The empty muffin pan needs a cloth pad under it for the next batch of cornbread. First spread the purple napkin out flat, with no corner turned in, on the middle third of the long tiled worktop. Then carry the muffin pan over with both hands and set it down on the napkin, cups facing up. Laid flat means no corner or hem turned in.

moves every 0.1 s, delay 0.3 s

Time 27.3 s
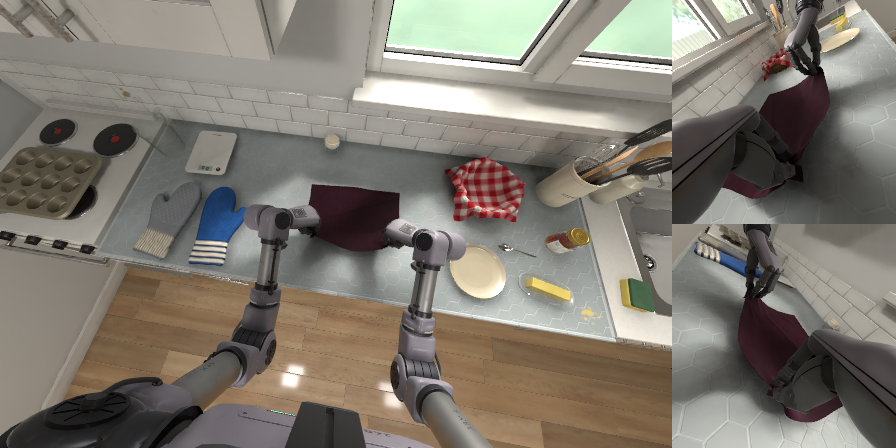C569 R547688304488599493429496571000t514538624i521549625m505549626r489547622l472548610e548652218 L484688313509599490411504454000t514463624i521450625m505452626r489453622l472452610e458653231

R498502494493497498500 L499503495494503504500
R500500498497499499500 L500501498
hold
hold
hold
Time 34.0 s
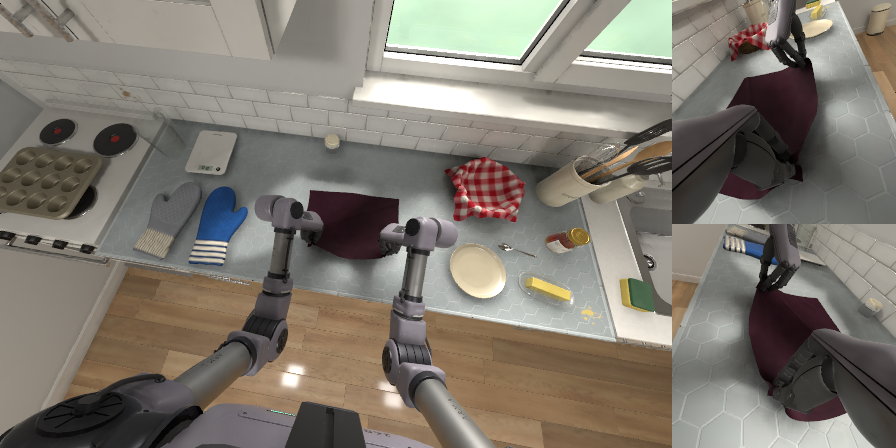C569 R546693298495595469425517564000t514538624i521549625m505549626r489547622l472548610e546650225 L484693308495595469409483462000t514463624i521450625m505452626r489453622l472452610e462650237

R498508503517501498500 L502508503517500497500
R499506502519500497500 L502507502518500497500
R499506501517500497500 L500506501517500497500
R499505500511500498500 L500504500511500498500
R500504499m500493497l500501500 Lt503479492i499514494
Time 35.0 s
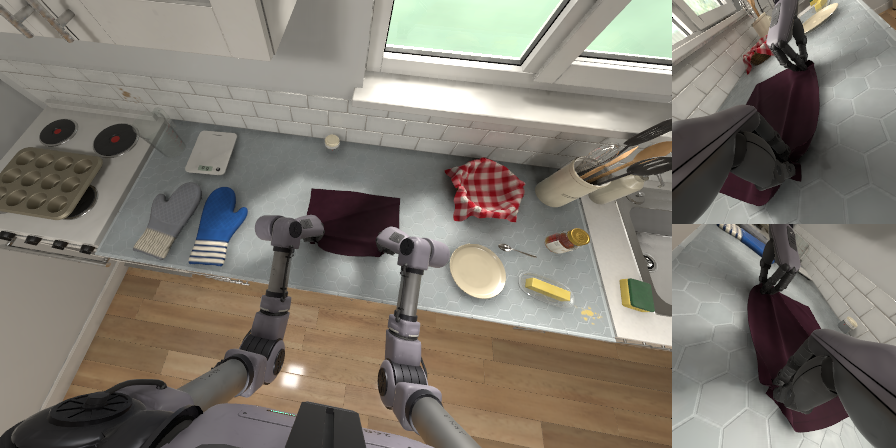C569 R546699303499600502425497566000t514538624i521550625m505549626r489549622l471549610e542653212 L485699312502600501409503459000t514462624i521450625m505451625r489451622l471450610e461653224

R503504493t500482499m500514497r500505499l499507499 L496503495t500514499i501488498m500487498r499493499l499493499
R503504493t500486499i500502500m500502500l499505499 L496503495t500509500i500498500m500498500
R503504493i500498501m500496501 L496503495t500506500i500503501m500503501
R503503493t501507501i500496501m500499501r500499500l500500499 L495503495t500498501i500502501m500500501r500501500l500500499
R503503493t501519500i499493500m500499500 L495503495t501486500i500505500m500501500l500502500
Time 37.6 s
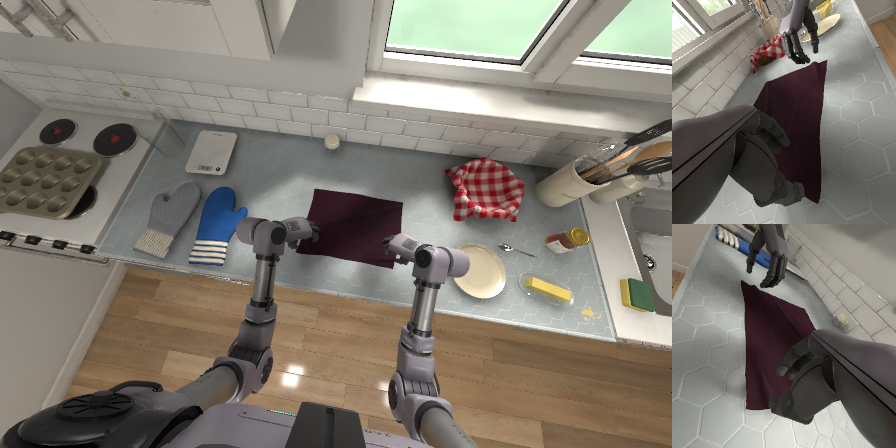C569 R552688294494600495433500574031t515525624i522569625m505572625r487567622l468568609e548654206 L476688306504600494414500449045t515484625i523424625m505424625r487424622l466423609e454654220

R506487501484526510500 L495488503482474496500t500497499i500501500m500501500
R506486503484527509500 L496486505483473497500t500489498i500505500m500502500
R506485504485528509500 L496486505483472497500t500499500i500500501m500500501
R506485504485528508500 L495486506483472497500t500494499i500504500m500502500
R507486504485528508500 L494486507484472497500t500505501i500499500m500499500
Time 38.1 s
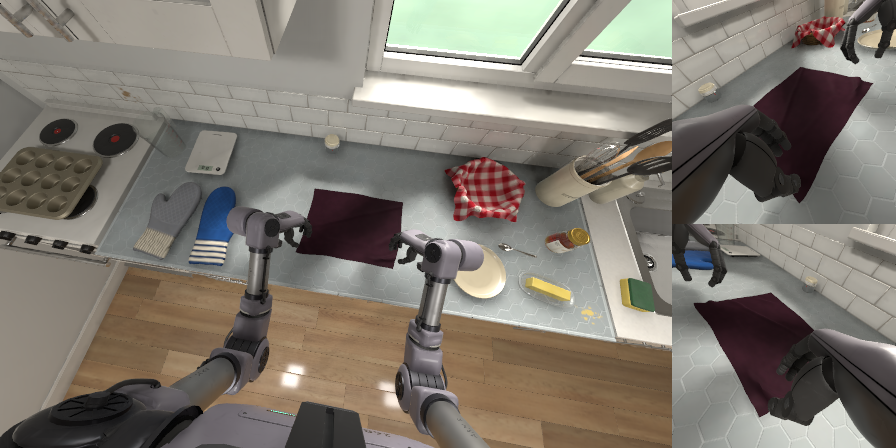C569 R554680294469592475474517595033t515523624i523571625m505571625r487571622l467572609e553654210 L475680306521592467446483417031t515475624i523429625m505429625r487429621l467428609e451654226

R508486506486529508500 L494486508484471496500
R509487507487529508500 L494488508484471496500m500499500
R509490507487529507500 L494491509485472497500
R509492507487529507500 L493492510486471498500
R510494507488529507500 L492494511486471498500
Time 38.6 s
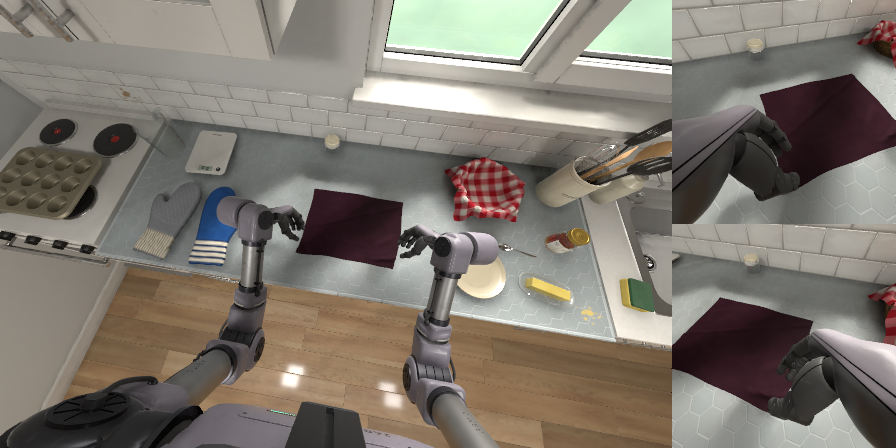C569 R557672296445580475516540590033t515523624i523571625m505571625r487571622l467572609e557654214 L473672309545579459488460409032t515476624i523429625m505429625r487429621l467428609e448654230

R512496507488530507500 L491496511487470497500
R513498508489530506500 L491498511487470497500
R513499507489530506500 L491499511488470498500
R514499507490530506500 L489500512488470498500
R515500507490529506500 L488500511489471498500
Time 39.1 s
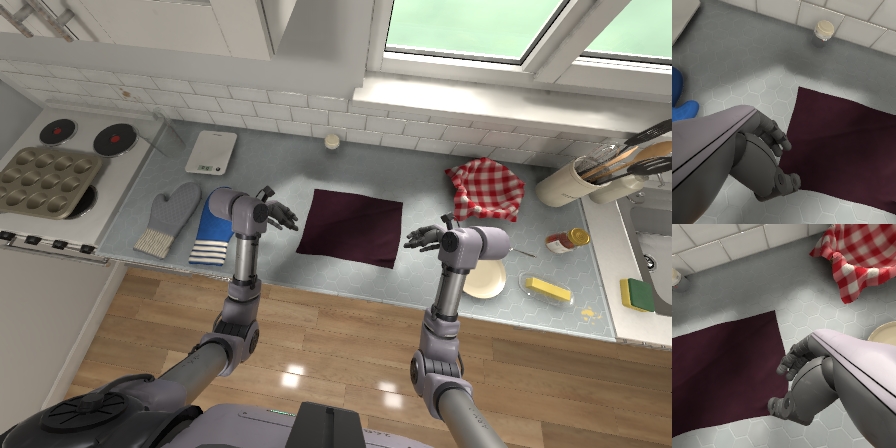C569 R562668302425566497554564555033t515523624i523571625m505571625r487571622l467572609e562653217 L469668316571566474534436431033t515477624i523429625m505429625r487429621l467428609e443653235

R513501506491527505500 L489500510491473498500
R511500505493522504500 L492500508492478498500
R506500503496513502500 L495501504495488499500
L498501501499496500500
hold
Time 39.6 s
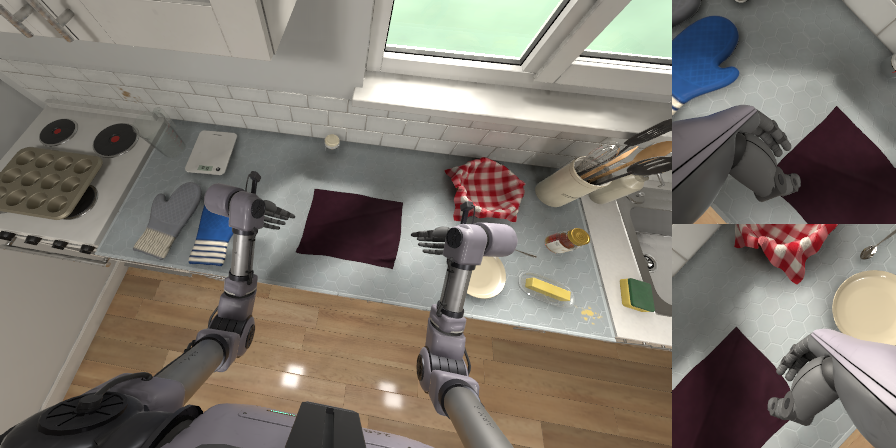C569 R569668306424560525564576512033t515523624i523571625m505571625r487571622l467572609e565652219 L464668322580560501557424469033t515477624i523429625m505429625r487429621l467428609e441652237

L500500500
B500501500
B500503500
B500506500
B500510500
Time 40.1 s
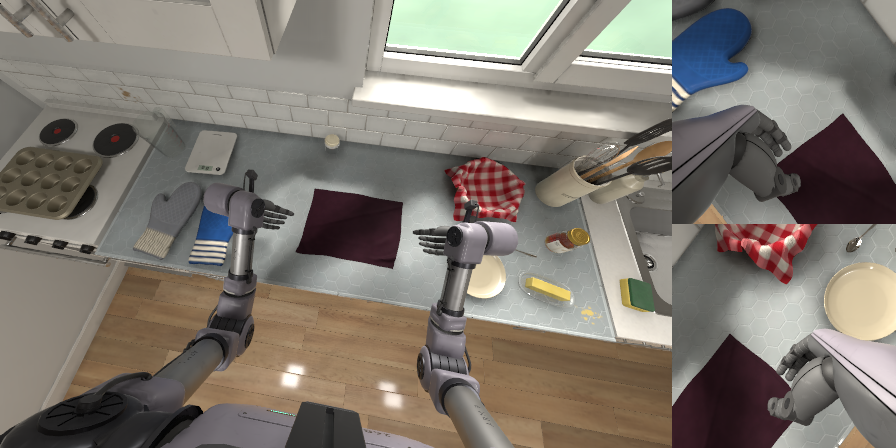C569 R570668307425560527564576509033t515523624i523571625m505571625r487571622l467572609e565652219 L463668323580560503558424471033t515477624i523429625m505429625r487429621l467428609e441652237

B500515500
B500519500
B500523500
B501527501
B501531501
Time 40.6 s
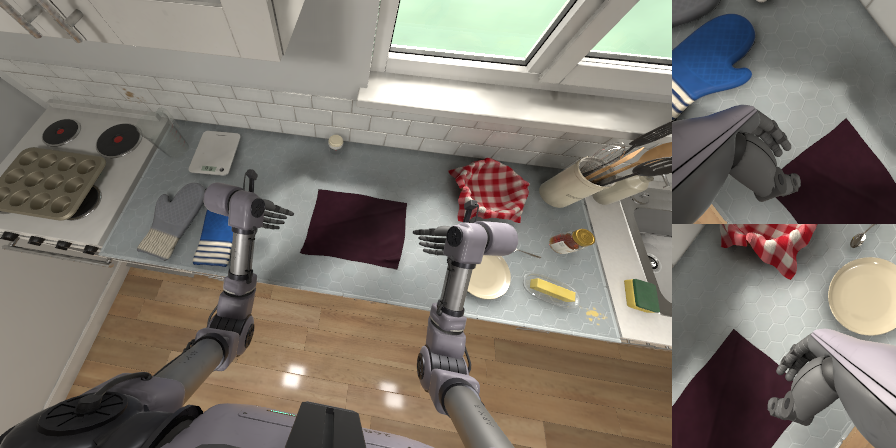C569 R570668307425560527564576509033t515523624i523571625m505571625r487571622l467572609e566652219 L463668323580560503558424471033t515477624i523429625m505429625r487429621l467428609e442652237

B500535500
B500539500
B500542501
B501546501
B501548501
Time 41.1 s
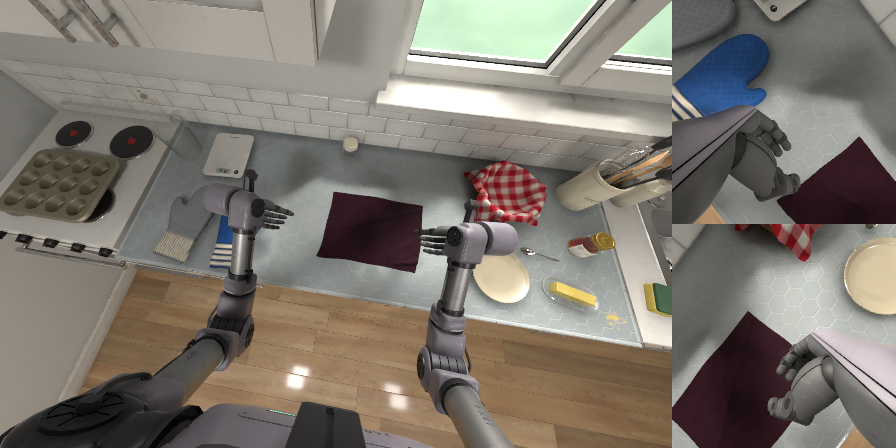C569 R570668307425560527564576509033t515523624i523571625m505571625r487571622l467572609e567652219 L463668323580560503558424471033t515477624i523429625m505429625r487429621l467428609e443652237

B501552500
B500555500
B500557501
B501561501
B501563501
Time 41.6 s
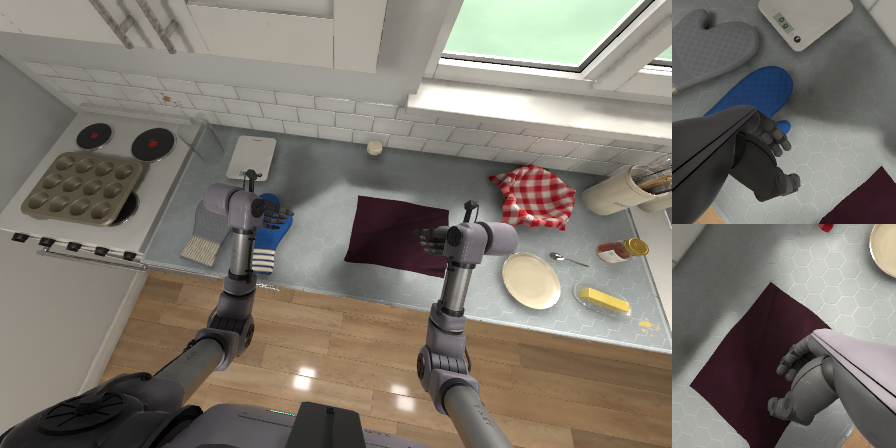C569 R570668307425560527564576509033t515523624i523571625m505571625r487571622l467572609e565652219 L463668323580560503558424471033t515477624i523429625m505429625r487429621l467428609e441652237

B501566501
B501567501
B501569501
R500500500 B500572501
B500573501
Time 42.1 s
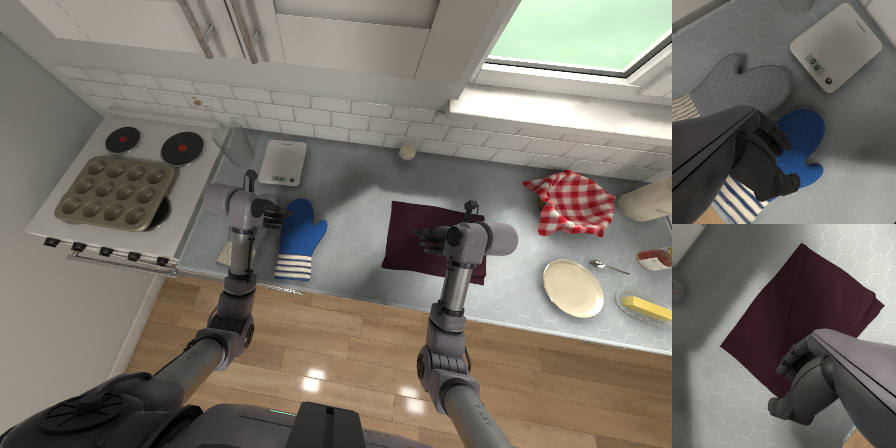C569 R570668306425560527564576509033t515523624i523571625m505571625r487571622l467572609e565652219 L463668323580560503558424471033t515477624i523429625m505429625r487429621l467428609e441652237

B501574501
B501575501
B501575501
B501577501
B501576501
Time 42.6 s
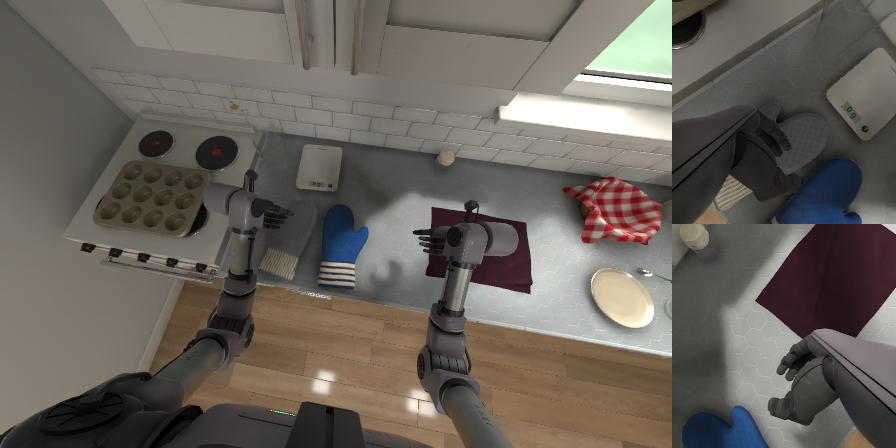C569 R569668307425560527564576509033t515523624i523571625m505571625r487571622l467572609e565652219 L463668323580560503558424471033t515477624i523429625m505429625r487429621l467428609e441652237

B501578501
B501577501
B501577501
B501577501
B501575501
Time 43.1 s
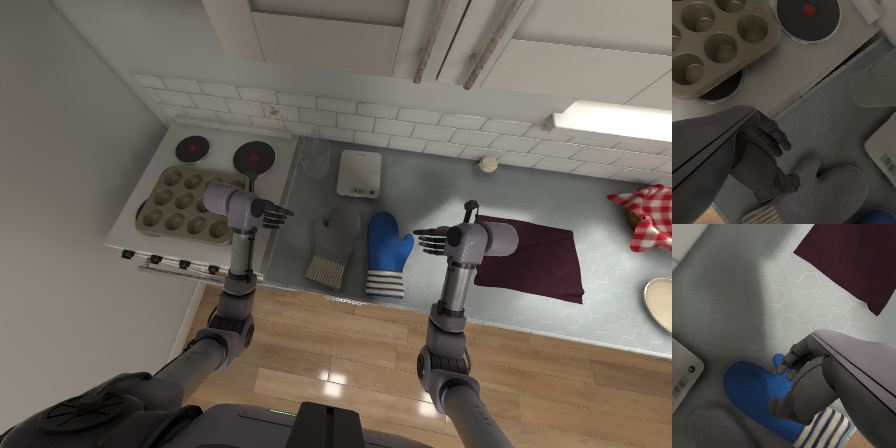C569 R570668306425560527564576509033t515523624i523571625m505571625r487571622l467572609e569652218 L463668323580560503558424471033t515477624i523429625m505429625r487429621l467428609e445652236

B501574501
B500572501
B500572501
B501571501
B501568501
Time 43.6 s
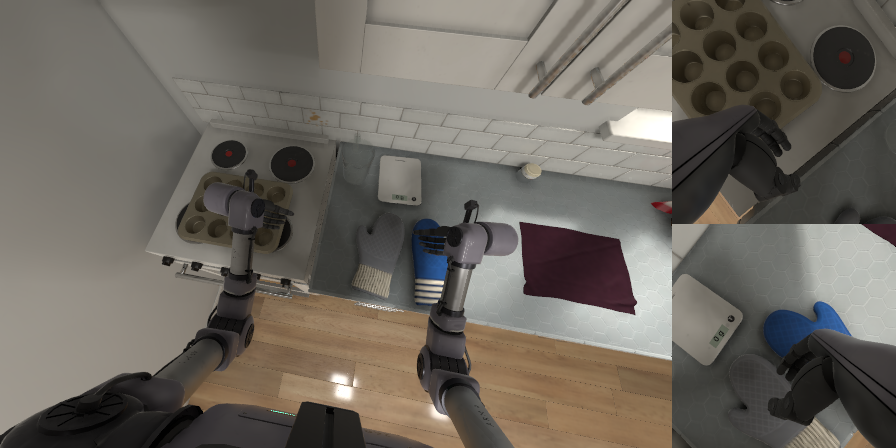C569 R570668306425560527564576509033t515523624i523571625m505571625r487571622l467572609e569652218 L463668323580560503558424471033t515477624i523429625m505429625r487429621l467428609e445652236

B501566500
B501563500
B501561501
B500558501
B500556501
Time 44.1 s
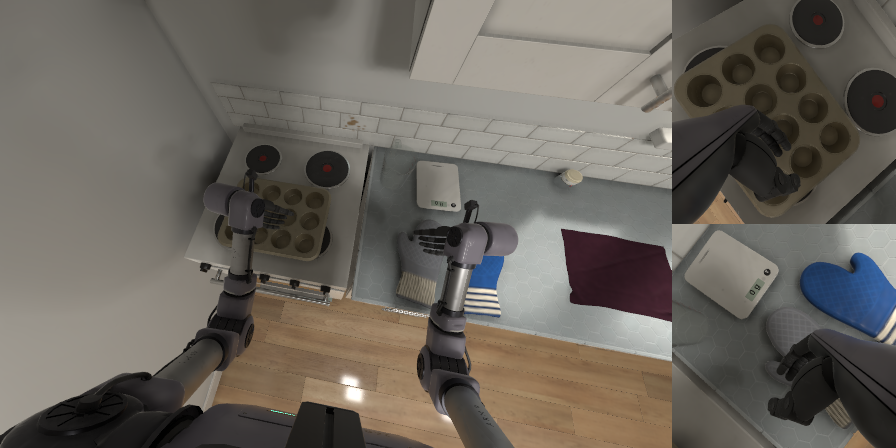C569 R570668306425560527564576509033t515523624i523571625m505571625r487571622l467572609e568652218 L463668323580560503558424471033t515477624i523429625m505429625r487429621l467428609e444652236

B501551501
B501549501
B501546500
B500542500
B500539500
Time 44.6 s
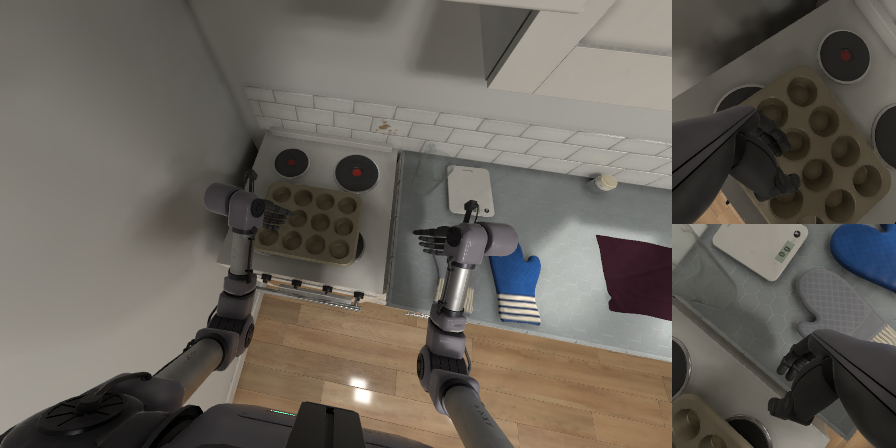C569 R570668307425560527564576509033t515523624i523571625m505571625r487571622l467572609e565652219 L463668323580560503558424471033t515477624i523429625m505429625r487429621l467428609e441652237

B500535501
B500532501
B500527501
B501523500
B501520500
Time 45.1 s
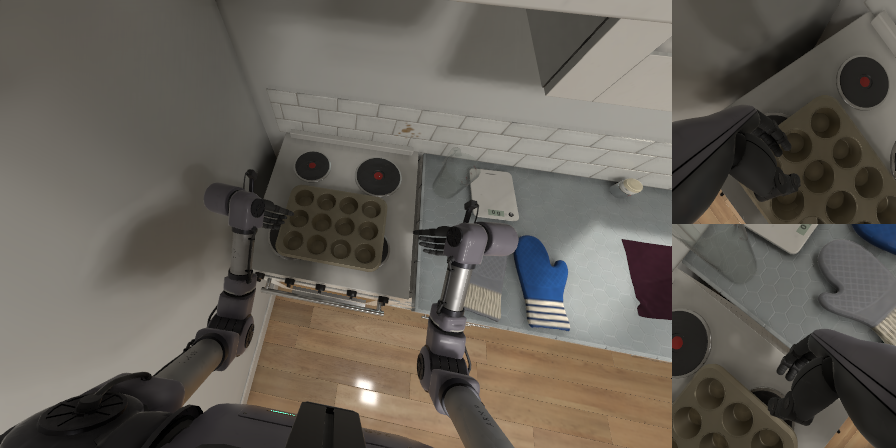C569 R570668306425560527564576509033t515523624i523571625m505571625r487571622l467572609e565652219 L463668323580560503558424471033t515477624i523429625m505429625r487429621l467428609e441652237

B500516500
B500511500
B500506500
hold
hold
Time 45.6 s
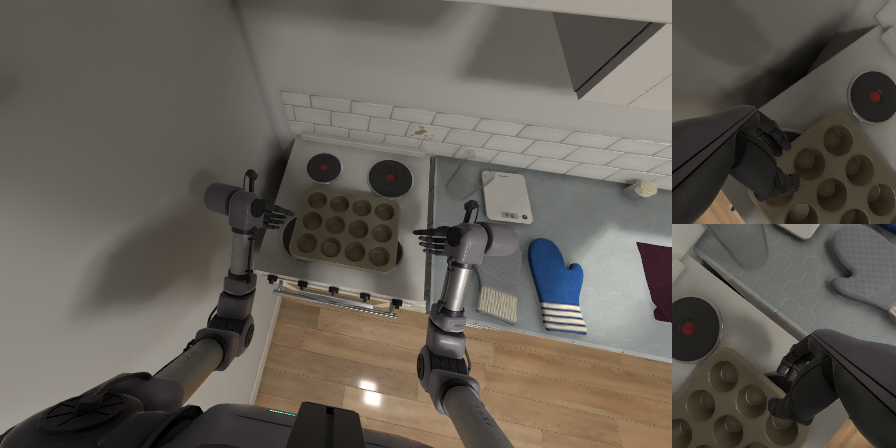C569 R570668306425560527564576509033t515523624i523571625m505571625r487571622l467572609e566652219 L463668323580560503558424471033t515477624i523429625m505429625r487429621l467428609e442652237

hold
hold
hold
R497514506497500501500 L500513507497501501500
R494528512494501501500 L500528515493501501500
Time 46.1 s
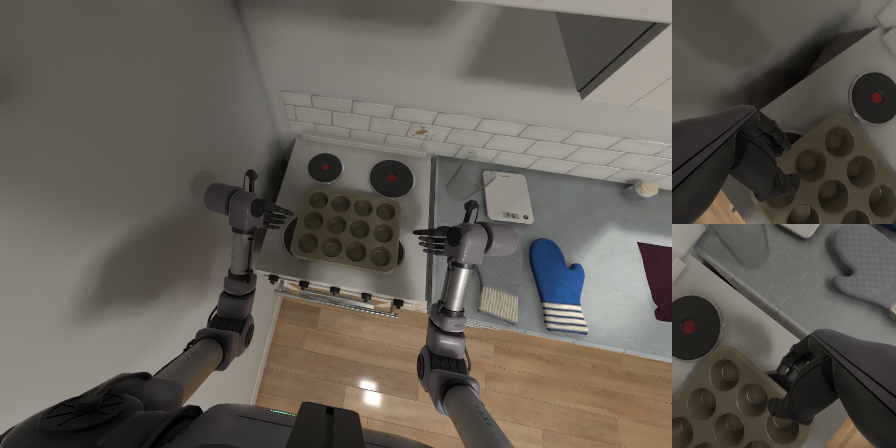C569 R570668306425560527564576509033t515523624i523571625m505571625r487571622l467572609e565652219 L463668323580560503558424471033t515477624i523429625m505429625r487429621l467428609e441652237

R492536515493501501500 L500535520492501501500
R492539514493501501500 L500538519492501502500
R493536509495501500500 L503536512495501502500
R492528505497501500500 L506528505498500501500
R486517503 L513518498
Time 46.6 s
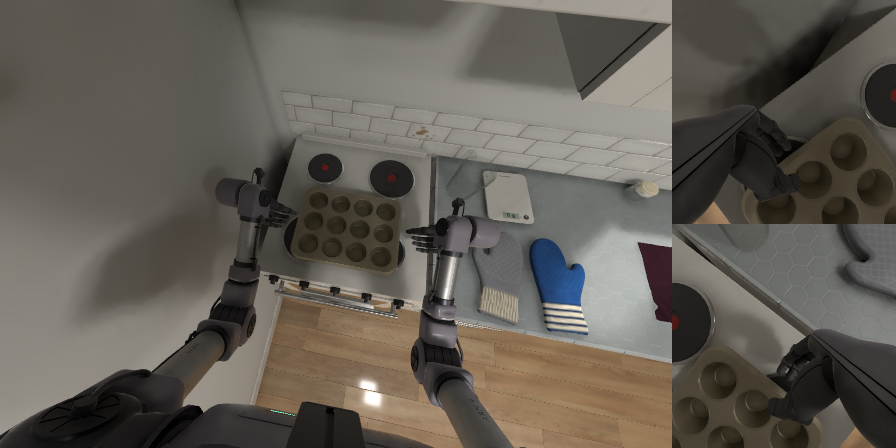C569 R567682312424561522562578501033t515523624i523571625m505571625r487571622l467572609e561651225 L463682329579561495559422479034t515477624i523429625m505429625r487429621l467428609e443650245

R481507504 L519508496
R481502504 L520502496
R482501503 L518500496
R489500502 L511500498
R496499501
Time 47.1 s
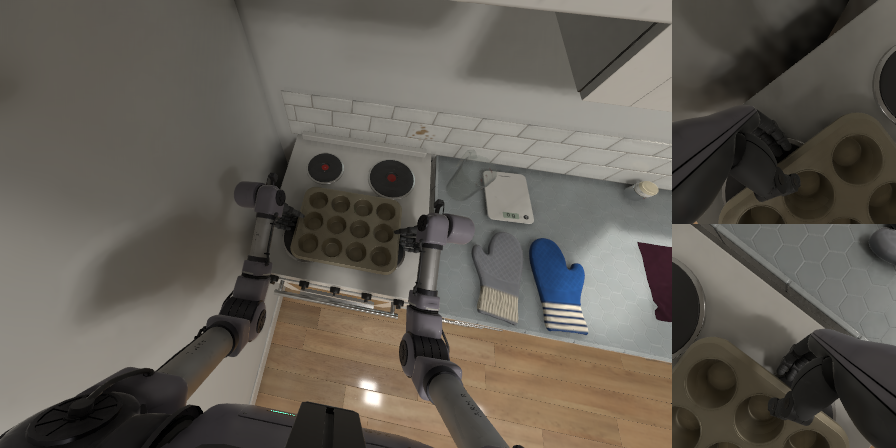C569 R559690314424561521562578498033t515523624i523571625m505571625r487571622l467572609e553650227 L470691330579561494559422480034t515477624i523429625m505429625r487429621l467428609e450649245

Li500502500
hold
Rt500502500i500498500m500498500r500497500 Lt500498500m500502500r500501500
Rt500506500i500499500m500495500r501494500 Lt500495500i500501500m500505500r500505500
Rm500495500 Lt500495500m500505500
Rt500505500m500495500r500499499 Lt500495500m500505500r500505500
Rt500504500m500495500r500500499 Lt500496500m500505500r500499500
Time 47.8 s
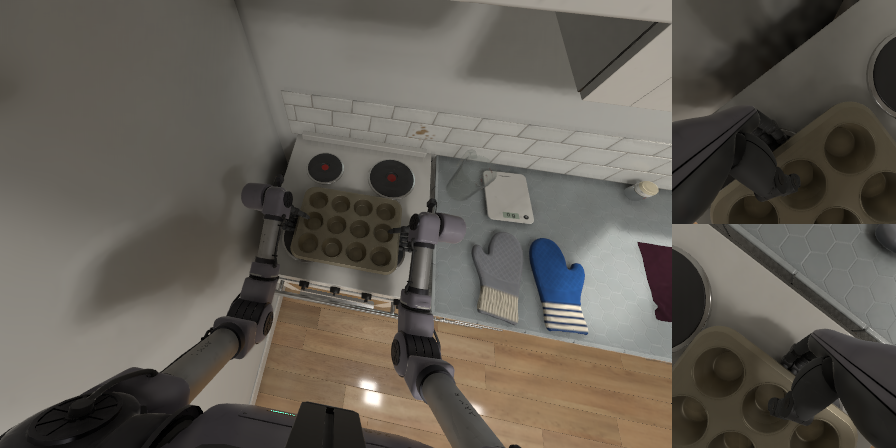C569 R556691314424561521562578498032t515524624i523573626m505570625r487569622l467572609e550650227 L473691329579562494559422480033t515476624i523427626m505430625r487429621l467428609e453649244

Rt500504500m500500499 Lt500496500m500505500r500499500
Rt500504500m500501500 Lt500496500m500500499
Rt500504500 Lt500496500
Rt500504500 Lt500496500m500499500
Rt500504500 Lt500496500
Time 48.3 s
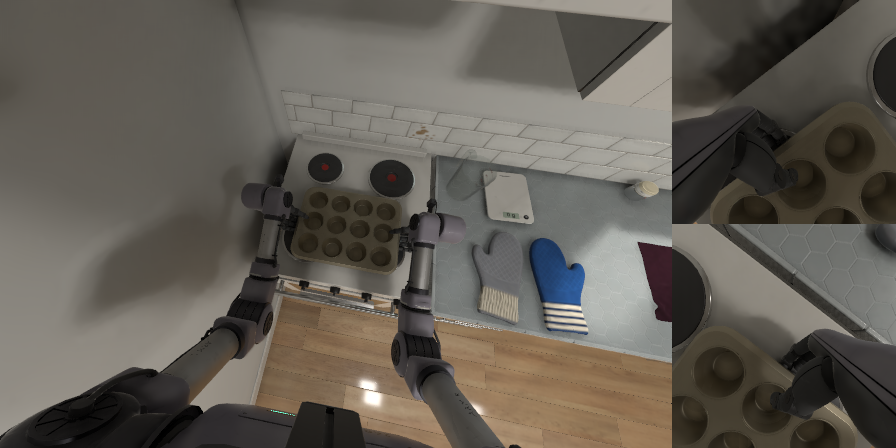C569 R556691314424561521562578498023t515531624i523573626m505565626r487568622l467572609e550650227 L473691329579561494559422480023t515470624i523427626m505436626r487432622l467428609e452649244

Rt500504500 Lt500496500
Rt500504500 Lt500496500
Rt500504500 Lt500496500
Rt500504500 Lt500496500
Rt500501500i500498500m500498500 Lt500496500
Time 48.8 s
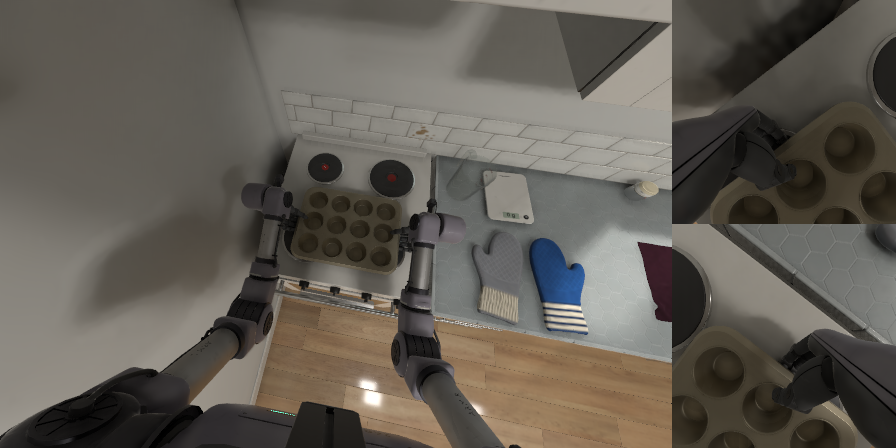C569 R556691314424561521562578498017t515538625i523573626m505566626r487568622l467572609e550650227 L473691329579561494559422480017t515463625i523427626m505434626r487432622l467428609e453649244

Rt501507497i499494499m500496499r500499500 Lt500496498i500505499m500503499r500501500
Rt502517492i499488497m500494497r500497499l500499500 Lt501486494i499511498m500506498r500502499l500501500
Rt503525487i499483495m500492496r500496499l500498500 Lt503477489i499516496m500508497r500504499
Rt503523488i499485496m500493497r500496499 Lt503476488i499516496l500502500
Rt503522489l500497500
Rm500495499r500496499l500497500 Ll500503500
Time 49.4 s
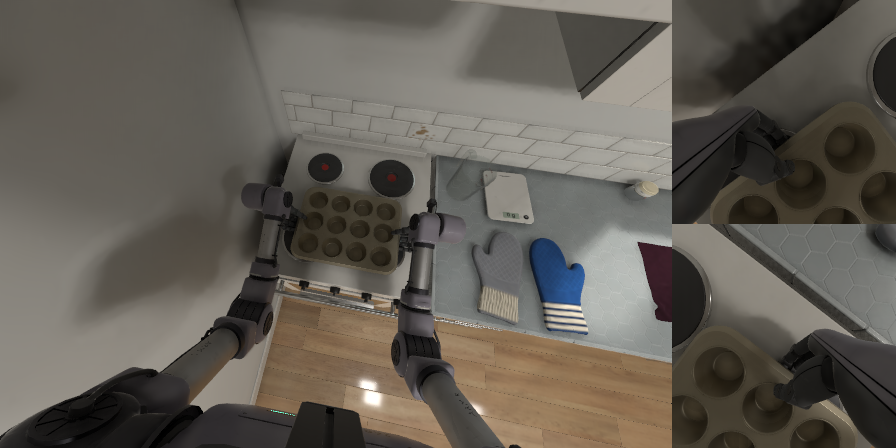C569 R556691314424561521562578498009t515543623i523571625m505564625r487567621l467572609e550650227 L473691329579561494559422480010t515458624i523429626m505437625r487433621l467428609e453649244

Lr500503499l500503500
Ll500503500
R501498501 L499498501
R501493501500501498500 L499493501
R501486501 L500486501500500502500
R502479500500500498500 L500479499
